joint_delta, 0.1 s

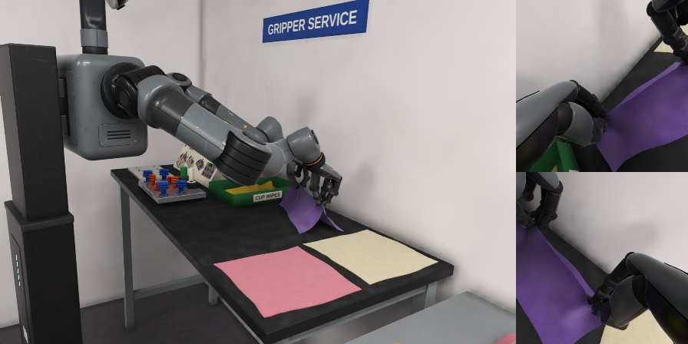R joints 17 66 -32 110 35 -59 54, 593 -337 93, 2 1 -100, 99 -14 2, 0, tips 16 32 122, 23 45 123, 6 42 122, -14 43 56. L joints 89 11 -103 65 62 -40 68, 649 -172 91, -1 0 -100, -90 44 1, 0, tips 19 -52 118, 25 -64 125, 6 -61 122, -14 -42 56. Torso joints 720. Base. Camera -316 -1058 452, 65 73 -24, 75 -66 4

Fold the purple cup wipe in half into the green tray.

R503512512515516486498500t504528487i499485492m500490493r500500500 L512512511517508488495500t502483491i498520492m500508496r500500500 B500500500
